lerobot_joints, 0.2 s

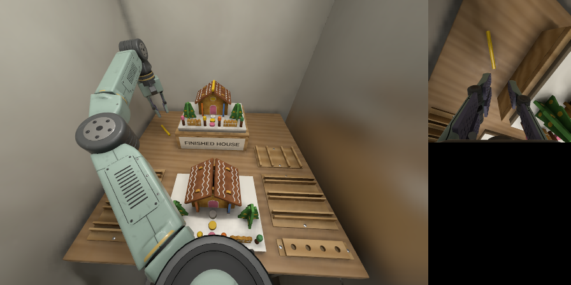R joints -48 105 80 44 78 105 151, 836 247 151, 5 -14 -99, 48 -87 14, 28. Torso joints 617. Base. Head 0 43. Camera 239 0 502, 73 0 -68, 0 -100 0
{"j1.pos": -48.1, "j2.pos": 104.9, "j3.pos": 79.8, "j4.pos": 44.5, "j5.pos": 78.3, "j6.pos": 105.0, "j7.pos": 150.7, "grip.pos": 23, "t1.pos": 617.2, "forward.pos": 0.0, "left.pos": 0.0, "turn_left.pos": 0.0, "pan.pos": 0.0, "tilt.pos": 43.0}

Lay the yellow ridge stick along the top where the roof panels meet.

{"j1.pos": -43.4, "j2.pos": 102.1, "j3.pos": 85.1, "j4.pos": 38.6, "j5.pos": 83.4, "j6.pos": 101.6, "j7.pos": 150.0, "grip.pos": 23, "t1.pos": 617.2, "forward.pos": -0.1, "left.pos": 0.0, "turn_left.pos": 0.0, "pan.pos": -0.1, "tilt.pos": 43.0}
